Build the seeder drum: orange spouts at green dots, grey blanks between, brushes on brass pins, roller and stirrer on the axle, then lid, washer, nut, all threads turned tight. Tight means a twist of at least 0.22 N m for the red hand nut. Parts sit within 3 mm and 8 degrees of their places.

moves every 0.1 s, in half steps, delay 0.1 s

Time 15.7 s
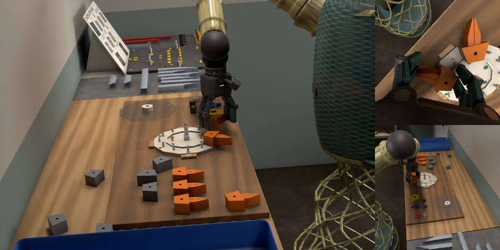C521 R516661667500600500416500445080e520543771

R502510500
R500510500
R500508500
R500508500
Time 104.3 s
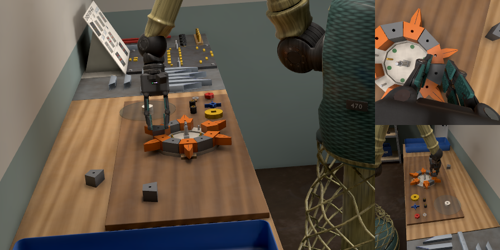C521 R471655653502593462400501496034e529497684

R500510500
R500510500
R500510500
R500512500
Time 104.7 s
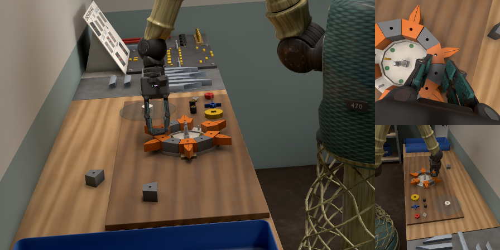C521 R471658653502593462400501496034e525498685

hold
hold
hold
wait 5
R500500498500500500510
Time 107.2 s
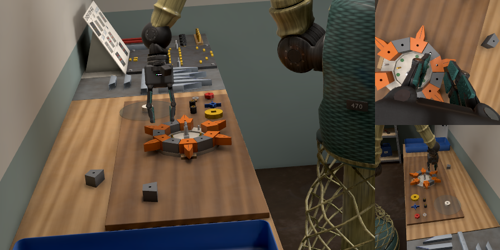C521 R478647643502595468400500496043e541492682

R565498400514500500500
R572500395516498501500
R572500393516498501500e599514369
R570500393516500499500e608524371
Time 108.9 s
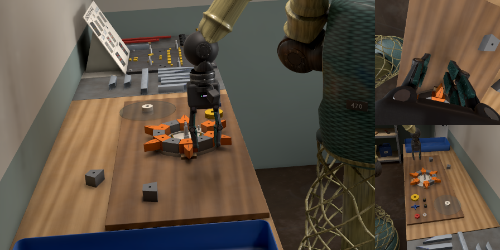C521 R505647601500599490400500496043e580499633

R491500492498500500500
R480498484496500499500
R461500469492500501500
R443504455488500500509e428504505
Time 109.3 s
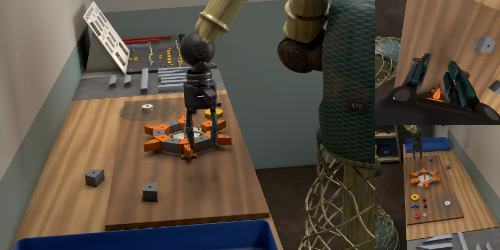C521 R502647598500599488400500496043e577499634

R423508440482500499500e401510507
R409510427478498498500e384514514
R406510424478498500500e379520517
R411508429480500500500e389524517
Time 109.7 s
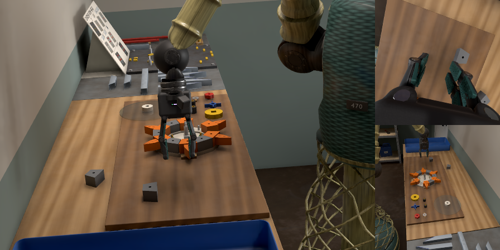C521 R482649583502596473400500495052e552503635

R427506440482500501500e408524516
R445506456486500500500e428520514
R466504474490500500500e453512512
R484500487e476506510
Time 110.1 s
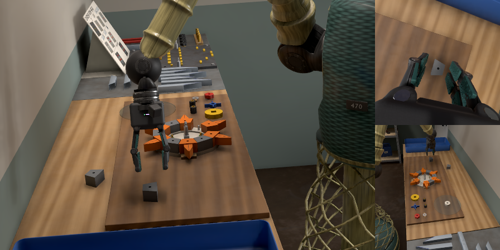C521 R470650573503593464400501494052e536507637

R495500495e491502506
R500498498e497500504
Re498498502
hold
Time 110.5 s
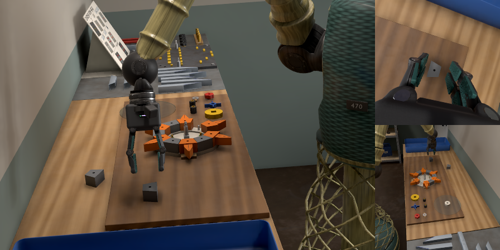C521 R469650572502593463400500494052e535507638

R502500498
R503500494 B500500499
R505500495 B500500497
R505500495 B500500494
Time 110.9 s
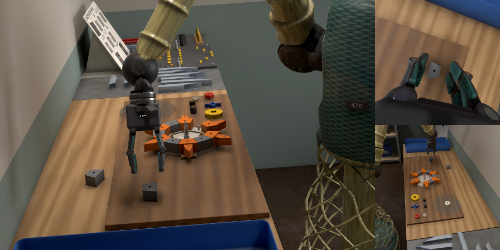C521 R469650572502593463400500495052e535507638

R506498491498498500500 B500500491
R508498487 B500500488
R511500484500496500500 B500500486
R516500477e514504480 B500500484
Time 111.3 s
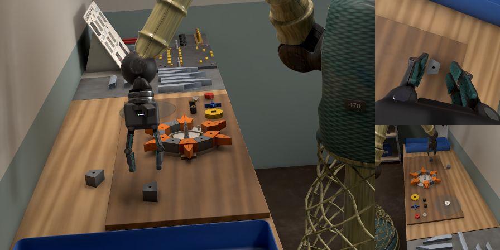C521 R467650575501593462400500496052e534507640

R520500469500494500500e516506478 B500500483
R523498463500494500500 B500500481
R523498461500494500500 B500500479
R526498458500492500500 B500500478
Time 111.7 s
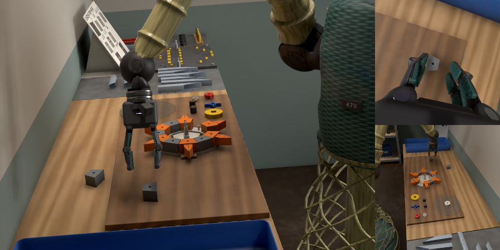C521 R466650577501593463400500498052e535508641

R528500454500492500500 B500500478
R531500451500492500500 B500500477
R532500449500492500500e517506473 B500500476
R532500449498492500500e517508471 B500500476
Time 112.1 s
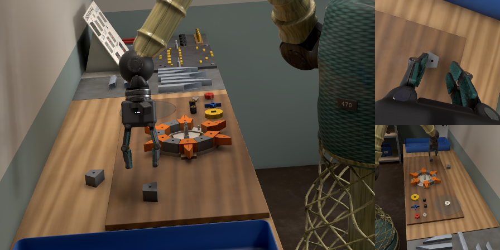C521 R465650579501593463400500498052e536510643

R532500447498490500500 B500500477
R532498447500490500500 B500500478
R532498445500492500500 B500500478
R532500449500492500500 B500500479
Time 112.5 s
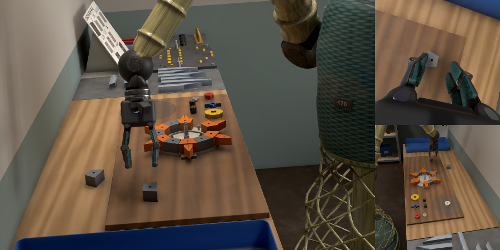C521 R465650579501593463400500499052e538511644

R531500451500492500500e517508475 B500500480
R529500452500492500500e517508475 B500500482
R528500454498492500500e514506478 B500500484
R526500456498492500500 B500500486
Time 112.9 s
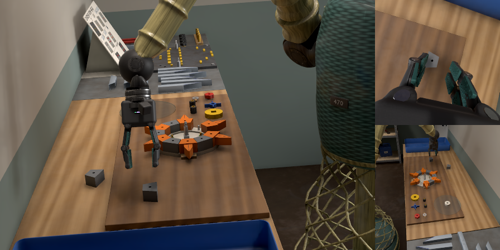C521 R465650578501593463400500498052e539513644

R523498461500494500500 B500500488
R520498467500494500500 B500500491
R517500473 B500500493
R514500478500496500500 B500500496
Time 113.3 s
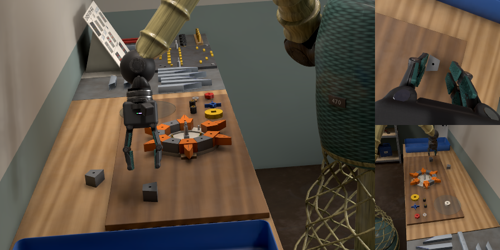C521 R467650576501593463400500497052e541514644

R511500484
R509498485500498500500
R506498489
R503500492500498500500
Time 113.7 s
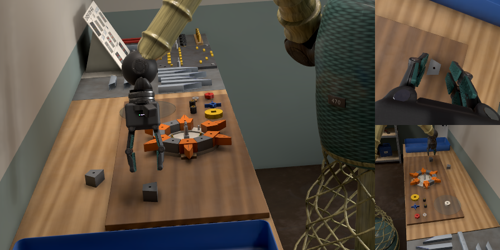C521 R468650573502593463400500496052e542515643

R503500496
hold
hold
hold
hold
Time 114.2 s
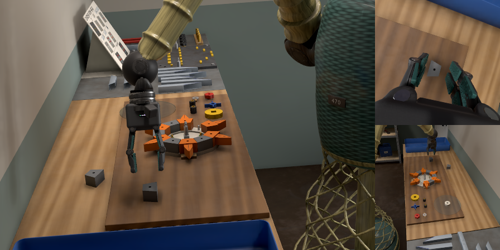C521 R469650573502593463400500495052e542515642

R500504500
R502510500
R502520498
R500526498
R500530500500502500500
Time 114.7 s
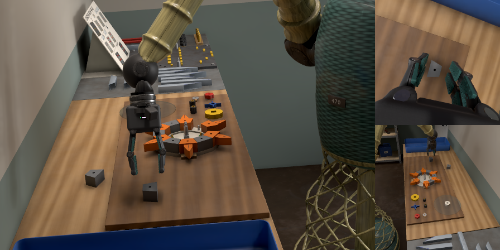C521 R469652573502593463400500495052e540516642

R500528500
R500528500
R502526500
R502522500e489508496
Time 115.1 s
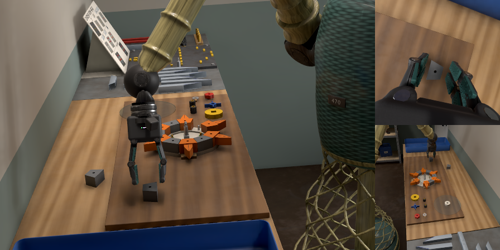C521 R469659572502593463400500496052e537519641

R500514500e494506497
Re496504499
hold
hold
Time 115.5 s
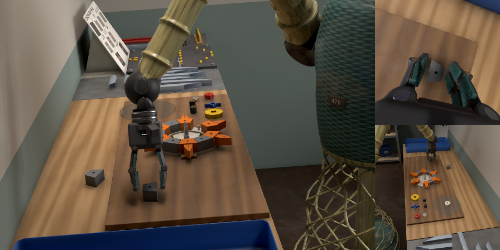C521 R469662572502593463400500496052e535520641

R502500500498500500460
R502500500500500500460
R500500500500500500460
R502500498500500500490
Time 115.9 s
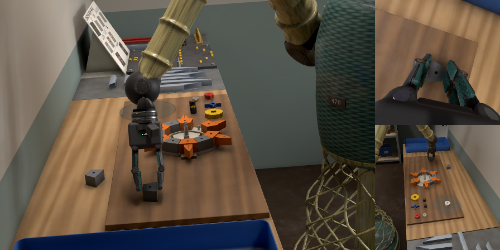C521 R469662573502593463400500496034e534520641

R500500498500500500490
R500500500500500500490
hold
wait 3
R500486500
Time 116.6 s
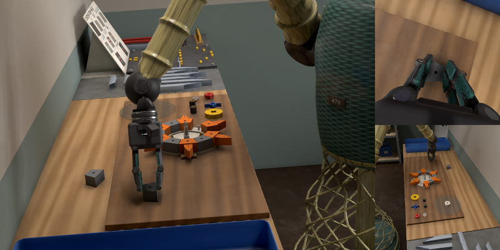C521 R469662572502593463400500496034e534520642

R500468500e525486498
R502440500e540474501
R502424500e547470508
R500434500e539476509
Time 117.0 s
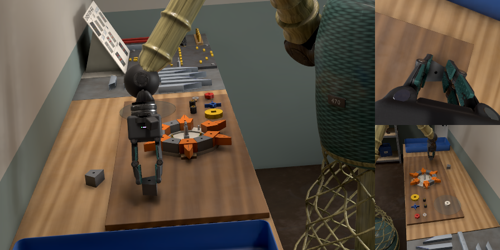C521 R469656572502593463400500496034e539517642

R500458500
R500480498
hold
hold
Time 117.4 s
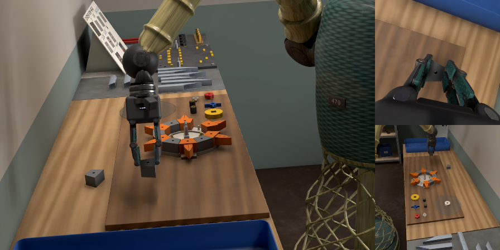C521 R469645572502593463400500496034e545513643

hold
B500500497
B500500489
B500500477
R497498504 B500500465
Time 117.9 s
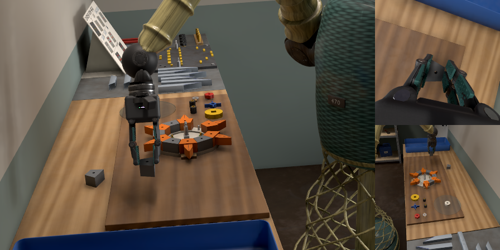C521 R468646574501593463400500497034e544513644

B500500453
R499500504 B500500443
B500500436
R500498502 B500500430
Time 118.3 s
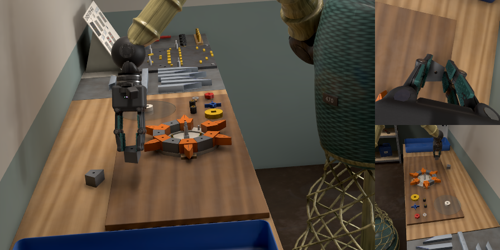C521 R455646599496593463401500510034e541513658

R500498502 B500500424
B500500422
B500500423
B500500424
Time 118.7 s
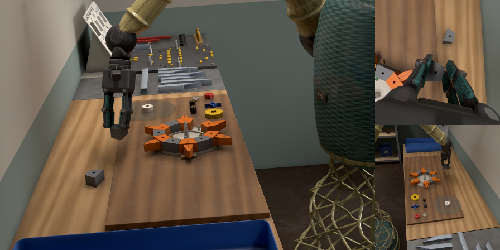C521 R443645641488593464405500532034e539513680

B500500428
B500500435
B500500442
B500500452
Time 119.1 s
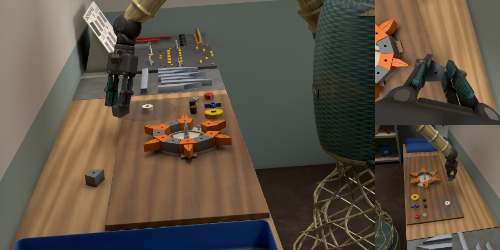C521 R440645684481593468414500551034e542513702

R501500496 B500500463
B500500474
R499500496 B500500487
R499498496
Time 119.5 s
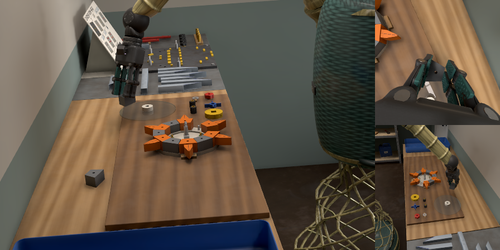C521 R442646709477593470421500562034e546513714

hold
R500500498
hold
hold
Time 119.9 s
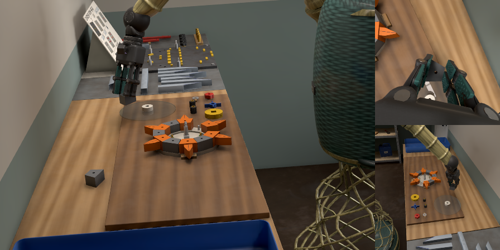C521 R442645708477593471421500562034e546513713

hold
R509498494500498500500
R521498483500494500500
R540496471500488500500
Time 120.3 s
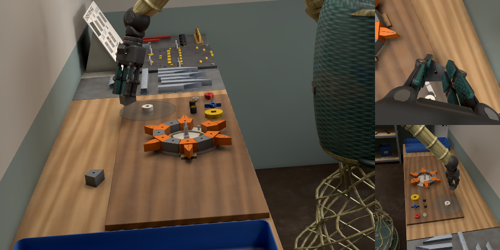C521 R443646708477593470421500561034e546513713

R558498458500484500500
R580498441500478500500e541472495
R596498430500472500500e548470492
R603498423500470500500e550470495
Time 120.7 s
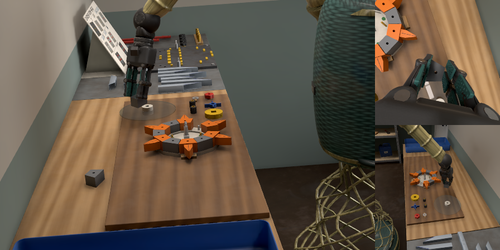C521 R455645699480593468414500552034e552508713

R606500421498470498500e547472496
R607500422498468498500e545474496
R606500421498468498500e543476496
R606498421498470498500
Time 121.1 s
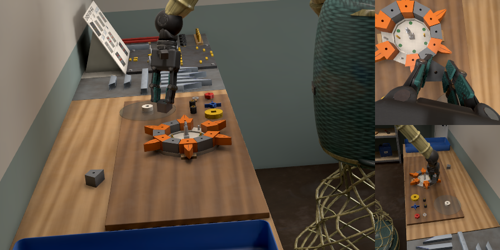C521 R480645680489593464404499528034e566500711

R606500421500470498500e531480522
R601500425500470500500e524484525
R594504431498472500500e521490510
R577512443498476498500e508496499
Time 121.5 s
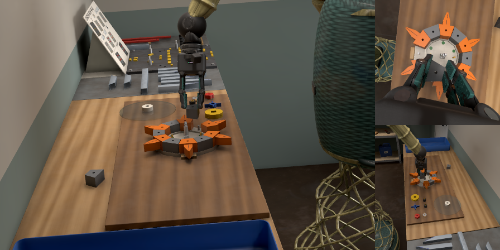C521 R502646664497593463400499507034e573497713

R559518456498482498500e496502497
R533518473498490498500
R516512489
R507504495498498500500
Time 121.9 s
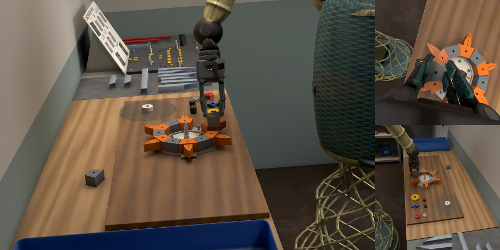C521 R513649656502593462400500496034e572497712

hold
hold
R498500500
hold
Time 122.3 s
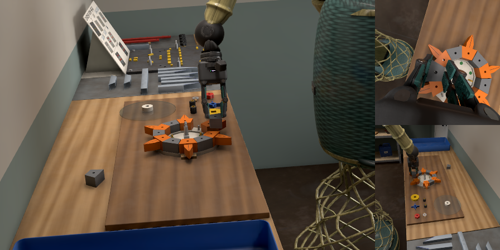C521 R513650655502592462400500495034e571498713

hold
hold
R500500502
hold
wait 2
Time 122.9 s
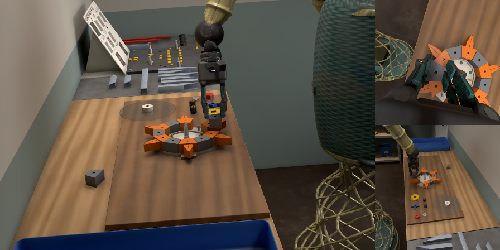C521 R513650655502592462400500495034e571498714

hold
R500502502502500500500
R499504504
R500508502
R500510502
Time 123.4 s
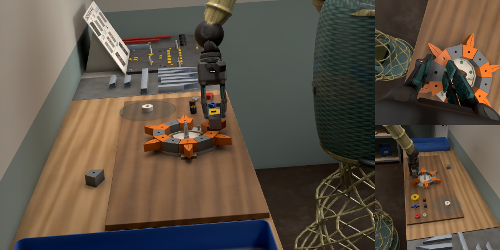C521 R513650656502593462400500495034e571498713

R500512500
R498510500
R496510499
R494510499
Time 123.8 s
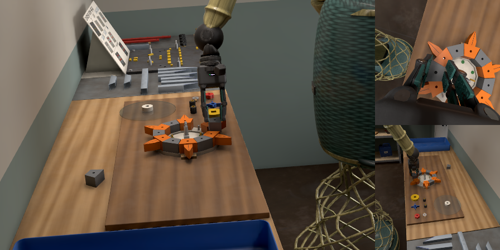C521 R513653656502593462400500495034e568499713

R494510499
R496510499
R500510500
R500510500
